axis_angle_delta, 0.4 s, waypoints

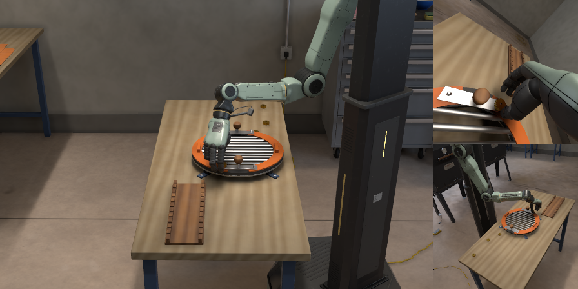R 98 546 68, 1 0 -100, -60 80 0, 37, tips 5 23 148, 30 78 149, 8 80 150, -13 49 80. Base. Camera -1511 1650 1140, 74 -50 -45, -56 -83 0

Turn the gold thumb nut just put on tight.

position: 1.3 -3.9 0.0; rotation: -0.04 0.62 -0.78 0.8; gripper: 2.6; thumb: 1.9 1.4 -0.1; index: 0.1 0.1 0.1; middle: 0.0 0.1 0.0; ring: 0.0 0.0 0.0
base: 0.0 0.0 0.2
